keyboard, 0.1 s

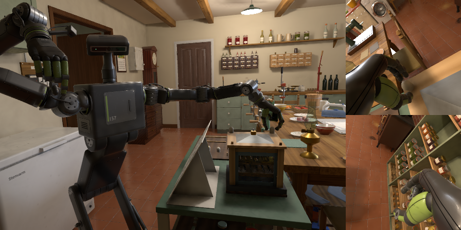R -298 27 608, 0 100 0, 71 0 -70, 22, tips 15 21 124, 15 72 125, 6 43 74, -10 40 66, -21 39 60. L 466 271 1094, -2 100 -8, -98 0 21, 31, tips 15 -24 124, 24 -70 125, 6 -70 125, -10 -41 65, -22 -39 59. Base. Camera 514, -1 17 99, 100 4 0

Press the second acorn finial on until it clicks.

R> x1 L> r7 x1
